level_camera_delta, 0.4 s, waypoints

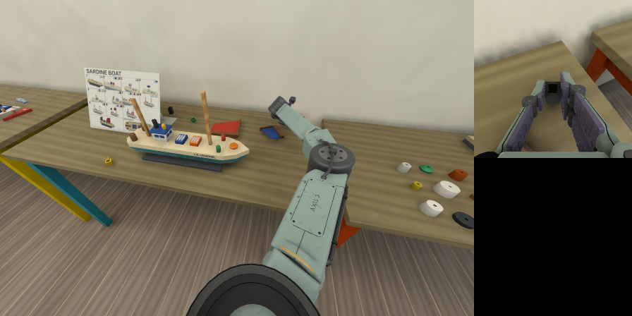R 290 486 791, 48 62 62, 79 0 -61, 21. Base. Head 12 44. Camera 1333, 0 70 72, 100 0 0

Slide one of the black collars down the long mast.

R410376445500488500479 B500500500
